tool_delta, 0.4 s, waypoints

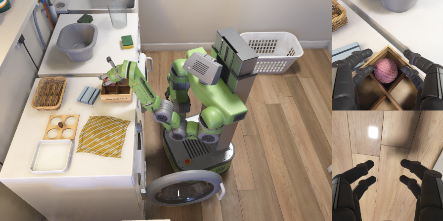R 56 1706 1443, -1 100 3, -98 0 -20, 50, tips 18 -33 146, 18 33 147, -18 33 147, -18 -33 146. L -296 984 981, -54 67 51, 69 0 72, 59, tips 18 38 147, 18 -37 147, -18 -37 146, -18 37 147. Base. Camera 1914, 0 79 61, 100 0 0

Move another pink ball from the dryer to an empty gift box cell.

R500500500500500500501t500500500i500500500m500500500r500499501 L504523433495513503527t500513500i500486500m500485500r500514500
